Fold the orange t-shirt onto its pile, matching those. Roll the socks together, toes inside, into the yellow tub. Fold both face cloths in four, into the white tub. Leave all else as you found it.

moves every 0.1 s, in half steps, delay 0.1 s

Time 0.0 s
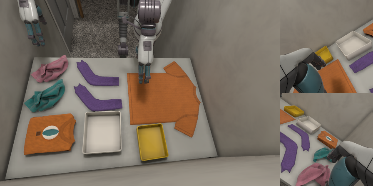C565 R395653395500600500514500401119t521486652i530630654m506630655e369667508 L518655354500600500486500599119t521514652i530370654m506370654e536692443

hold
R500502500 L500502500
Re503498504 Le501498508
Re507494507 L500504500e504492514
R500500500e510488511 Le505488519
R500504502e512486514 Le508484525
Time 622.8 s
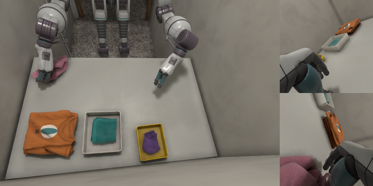C565 R386693357445582482529498404031t521532653i530584654m506584654e384682496 L549682356488597479548524585044t521474653i530410654m506410654e564677490

hold
Rt500503500i499498500m500497500
R502500500t500505500i499497500m500495500
Ri500497500
Rt500504500i500497500m500495500
Rt500504500i500497500m500495500
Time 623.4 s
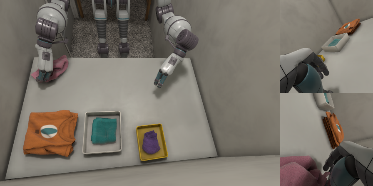C565 R386693357445582482529498404024t521536653i530581654m506579654e384682496 L549682356488597479548524585044t521474653i530410654m506410654e564677490

Rt500504500i500497500m500495500
Rt500504500i500497500m500495500
Rt500504500i500497500m500495500
Rt500504500i500497500m500495500
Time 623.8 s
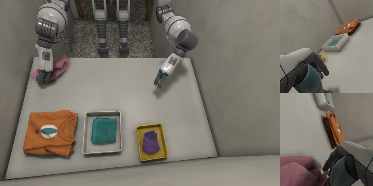C565 R386693357445582482529498404014t522541653i530578654m506573654e384682496 L549682356488597479548524585044t521474653i530410654m506410654e564677490

Rt500504500i500496500m500495500
Rt500504500i500496500m500495500
Rt500504500i500496500m500495500
Rt500504500i500496500m500495500
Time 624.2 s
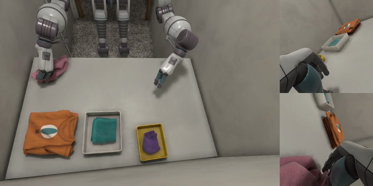C565 R386693357445582482529498404005t522545653i530574654m506568655e384682496 L549682356488597479548524585044t521474653i530410654m506410654e564677490

Rt500505500i500496500m500495500
Rt500505500i500496500
Rt499506500i500495500
Rt499507499i500494499
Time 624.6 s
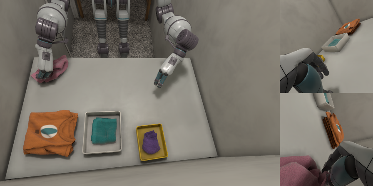C565 R386693357445582482529498404000t522549654i530570655m506561655e384682496 L549682356488597479548524585044t521474653i530410654m506410654e564677490

Rt500504498i500495499
Rt501514495i500490496m500496498
Rt502524491i499484494m500493496
Rt503531487i499480491m501491495
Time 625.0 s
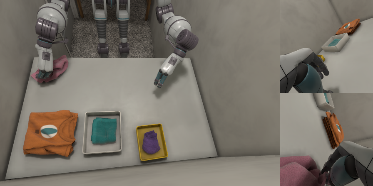C565 R386693357445582482529498404000t521550654i530569655m506560655e384682496 L549682356488597479548524585044t521474653i530410654m506410654e564677490

hold
hold
hold
R502500500
R502500502
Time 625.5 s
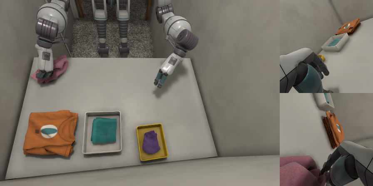C565 R386693357445582482529498404000t522553653i532569655m507558653e384682496 L549682356488597479548524585044t521474653i530410654m506410654e564677490

R502500502
R502502502
hold
R502502500
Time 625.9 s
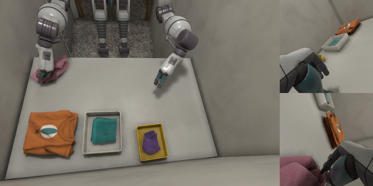C565 R387693357445582482529498404000t522553653i532569655m507558653e385682497 L549682356488597479548524585044t521474653i530410654m506410654e564677490

R502500500
hold
R502500500
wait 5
R504494501
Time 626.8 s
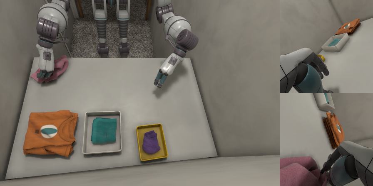C565 R387693357445582482529498404000t522553653i532569655m507558653e385682497 L549682356488597479548524585044t521474653i530410654m506410654e564677490

R506486499500500498500
R510478498498502498500
R512472498498502498500
R516468498498502498500
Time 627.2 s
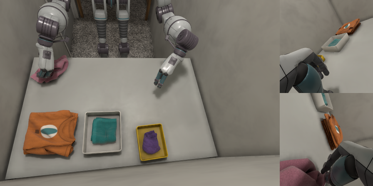C565 R389690357446582482528497404000t522553653i532569655m507558653e386682495 L549682356488597479548524585044t521474653i530410654m506410654e564677490

R519464497499504496500e523508481
R517468496499504496500
R515470496498504498500
R510474498498502498500
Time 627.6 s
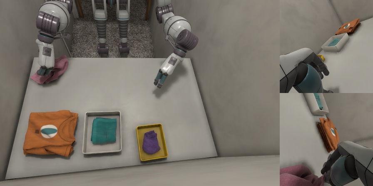C565 R392683357448583482526495404000t522553653i532568655m507558653e389683492 L549682356488597479548524585044t521474653i530410654m506410654e564677490

R508482499
R504490501
hold
hold
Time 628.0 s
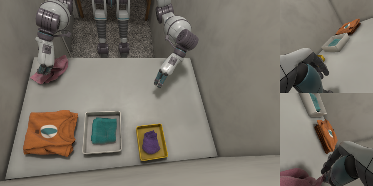C565 R393680356449584482525495403000t522553653i532568655m507558653e391683490 L549682356488597479548524585044t521474653i530410654m506410654e565677490

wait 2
R505492495496500497500
R512480490495498495500
R517470484493496491500
R521464483492494489500
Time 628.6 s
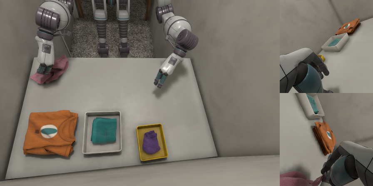C565 R395677355451584479526492404000t522553653i532568655m507558653e391684489 L549682356488597479548524585044t521474653i530410654m506410654e565677490

R523456479488492486500
R528450476486492486500
R529444472486492484500
R530446472488492484500
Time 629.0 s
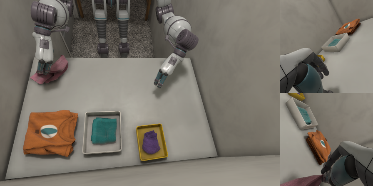C565 R400670351459586471529483406000t522553653i532568655m507558653e392683485 L549682356488597479548524585044t521474653i530410654m506410654e565677490

R526452476488492486500
R523460479490494488500
R519470485491496491500
R514474488493496491500
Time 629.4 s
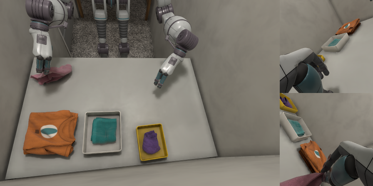C565 R406660345469587462532472409000t522553653i532568655m507558653e393683479 L549682355488597479548524585044t521474653i530410654m506410654e565677490

R507486493
hold
hold
hold
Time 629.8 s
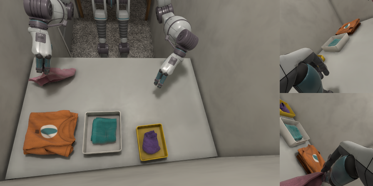C565 R408656344473587459532468411000t522553653i532568655m507558653e394683477 L549682356488597479548524585044t521474653i530410654m506410654e565677490

hold
hold
hold
hold
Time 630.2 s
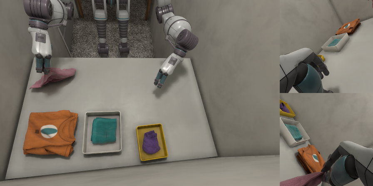C565 R408656344473587459532468411000t522553653i532568655m507558653e394683477 L549682356488597479548524585044t521474653i530410654m506410654e565677490

hold
hold
hold
hold
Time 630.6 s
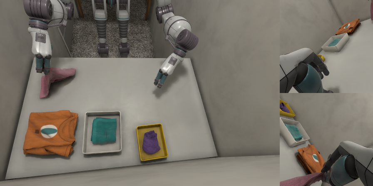C565 R408656344473587459532468411000t522553653i532568655m507558653e394683477 L549682356488597479548524585044t521474653i530410654m506410654e565677490

hold
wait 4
R507492495498498498500e493498495
R511484492497498495500e482494487
R516478488495498495500e468490483
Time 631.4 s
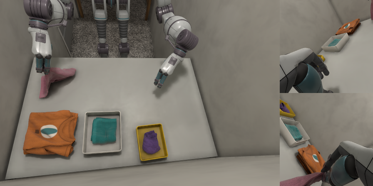C565 R408656343474587459533468411000t522553653i532568655m507558653e393683477 L549682356488597479548524585044t521474653i530410654m506410654e565677490

R518478489495498495500e476492482
R520474489495498493500e497496481
R524472487495498491500
R528468486493498491500
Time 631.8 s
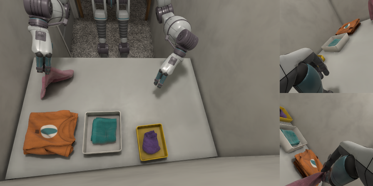C565 R412651341477587456532464413000t522553653i532568655m507558653e389682473 L549682356488597479548524585044t521474653i530410654m506410654e565677490

R531466484491498491500
R535462483492496489500
R539462482492496489500
R543460482490496488500e494492473
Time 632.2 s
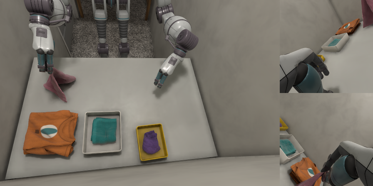C565 R418645338483586452531458415000t522553653i532568655m507558653e394682468 L549682356488597479548524585044t521474653i530410654m506410654e565677490

R547460485488496486500e484490475
R548460487488496486500e503494478
R552460488488496486500e525500480
R558460489490496486500e504492472
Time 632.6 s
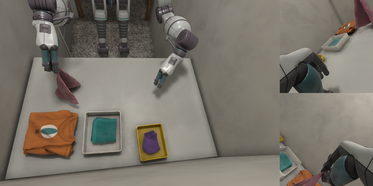C565 R428636334493583445529449419000t522553653i532568655m507558653e394680463 L549682356488597479548524585044t521474653i530410654m506410654e565677490

R558464491494498489500e497490469
R556466490493498491500e515492468
R558468493495498493500e511492467
R557472495495498493500e497488465
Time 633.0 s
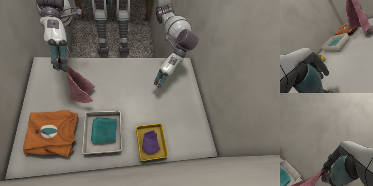C565 R440628332500580440526442423000t522553653i532568655m507558653e397679457 L549682355488597479548524585044t521474653i530410654m506410654e565677490

R555472496495498493500e507488469
R549480497e524494477
R547480499497498495500e512492475
R544480501497498495500e492488474
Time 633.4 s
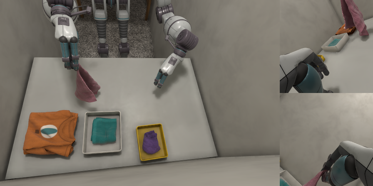C565 R452623331504578438525439425000t522553653i532568655m507558653e399677451 L549682356488597479548524585044t521474653i530410654m506410654e565677490

R538486500497498495500e497492479
R532486501e514496486
R532490503499498496500e522500491
R530490503e512496490
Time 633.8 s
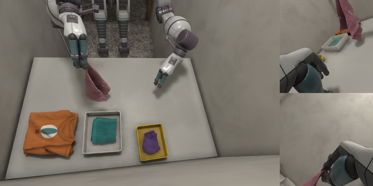C565 R460619331507577437524437426000t522553653i532568655m507558653e400676447 L549682356488597479548524585044t521474653i530410654m506410654e565677490

R526494502498498498500e500494488
R514496500e495494491
Re496498497
R500498500
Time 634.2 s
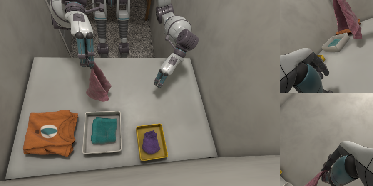C565 R465618331508576436524436427000t522553653i532568655m507558653e401675445 L549682356488597479548524585044t521474653i530410654m506410654e565677490

hold
hold
hold
hold
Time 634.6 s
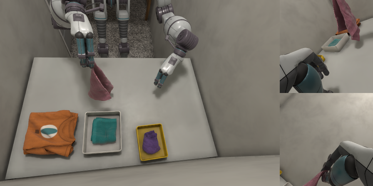C565 R465618331508576436524436427000t522553653i532568655m507558653e401675444 L549682356488597479548524585044t521474653i530410654m506410654e565677490

hold
hold
hold
hold
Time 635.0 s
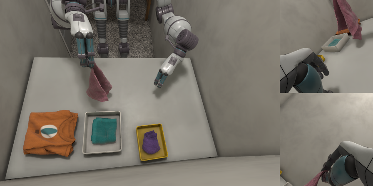C565 R465618331509576436524436427000t522553653i532568655m507558653e401675444 L549682356488597479548524585044t521474653i530410654m506410654e565677490

hold
hold
hold
hold
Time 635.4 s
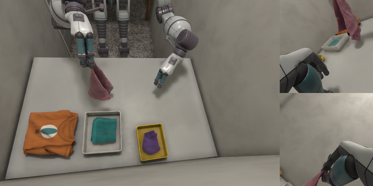C565 R465618331509576436524436427000t522553653i532568655m507558653e401675444 L549682356488597479548524585044t521474653i530410654m506410654e565677490

hold
hold
hold
hold
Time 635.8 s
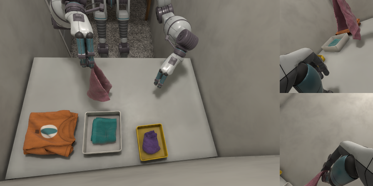C565 R465618331509576436524436427000t522553653i532568655m507558653e401675444 L549682356488597479548524585044t521474653i530410654m506410654e565677490

hold
hold
hold
hold
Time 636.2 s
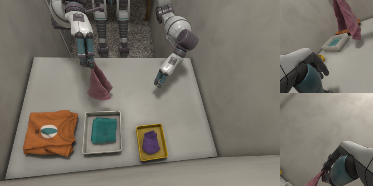C565 R465618331509576436524436427000t522553653i532568655m507558653e401675444 L549682356488597479548524585044t521474653i530410654m506410654e565677490

hold
hold
hold
hold
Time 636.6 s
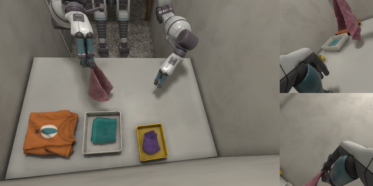C565 R465618331508576436524436427000t522553653i532568655m507558653e401675444 L549682356488597479548524585044t521474653i530410654m506410654e565677490

hold
hold
hold
hold
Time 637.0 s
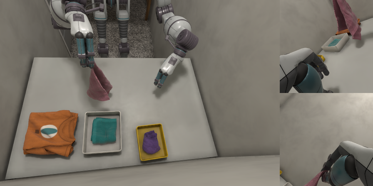C565 R465618331508576436524436427000t522553653i532568655m507558653e401675444 L549682356488597479548524585044t521474653i530410654m506410654e565677490

hold
hold
hold
hold
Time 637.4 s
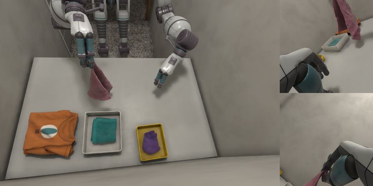C565 R465618331508576436524436427000t522553653i532568655m507558653e401675444 L549682356488597479548524585044t521474653i530410654m506410654e565677490

hold
hold
hold
hold
